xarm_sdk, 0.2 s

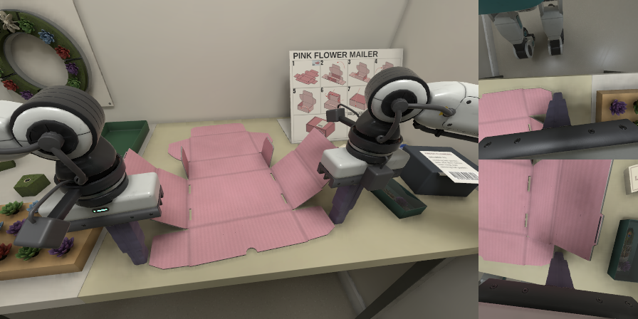R 381 -265 12, 0 -1 -100, 4 -100 1, 0. L 365 128 12, -1 0 -100, -4 100 0, 0. Base. Head -10 37. Camera 155 -15 363, 79 -14 -60, -17 -98 0
right.set_servo_cartesian([380.6, -265.3, 12.1, 179.7, -0.1, 2.1])
right.set_gripper_position(0)
left.set_servo_cartesian([364.9, 127.8, 12.1, 179.8, -0.4, -177.5])
left.set_gripper_position(0)
base.move(0.0, 0.0, 0.0)
head.move(-10.0, 37.1)

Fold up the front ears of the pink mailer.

right.set_servo_cartesian([379.9, -254.4, 8.5, 179.9, 0.0, 2.2])
left.set_servo_cartesian([365.2, 117.0, 9.1, 180.0, -0.5, -177.6])
head.move(-9.8, 37.1)
